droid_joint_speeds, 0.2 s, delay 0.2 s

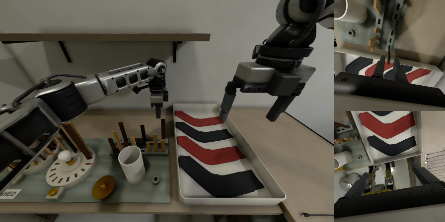R joints 130 51 -102 115 -60 98 -117, 353 -197 375, 0 0 -100, 0 -100 0, 110. L joints 91 10 -85 59 -92 95 -40, 549 49 229, 0 0 -100, 100 1 0, 22. Torso joints 436. Base. Camera 128 2 546, 82 2 -58, 2 -100 0

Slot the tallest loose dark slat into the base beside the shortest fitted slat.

[0.00, 0.00, 0.00, 0.00, 0.00, 0.00, 0.00, 0.00, -0.01, -0.02, 0.00, -0.02, 0.00, -0.01, 0.00, 0.80, 0.000, 0.000, 0.000, 0.00]
